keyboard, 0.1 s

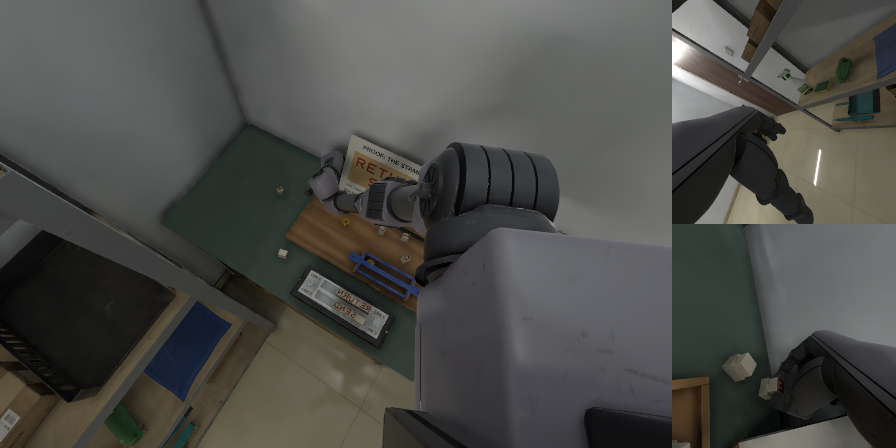R 8 938 632, 42 86 27, -23 -19 95, 7, tips 14 31 125, 22 62 126, 5 44 74, -11 40 66, -27 38 59. L -150 818 -324, -3 94 -34, 96 12 25, 96, tips 15 12 123, 26 -105 124, 5 -106 125, -16 -106 122, -40 -102 103. Base. Head -83 66. Camera 1751, 0 91 41, 100 0 0

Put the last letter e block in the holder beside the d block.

R> x7 thumb 0 4 -1 index 0 -4 -2 middle 0 0 -1 ring 0 0 -1 little 0 0 -1
